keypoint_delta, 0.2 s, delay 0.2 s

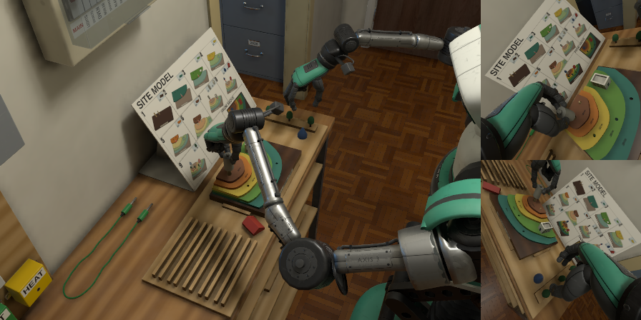R 152 838 1077, 1 100 1, -100 1 -9, 48, tips 15 15 124, 24 78 125, 7 78 126, -10 40 66, -21 39 59. L -64 836 866, -1 100 -1, 57 0 -82, 20, tips 15 -29 124, 24 -64 125, 6 -66 125, -10 -41 61, -21 -40 55. Base. Camera 973, -3 70 71, 100 4 0

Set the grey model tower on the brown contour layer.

R500500500500500500500500500t500500500i500499500r500500500l500500500 L501509499489500513506500489t500496500i500501500m500501499r500500500l500500500 B500500500
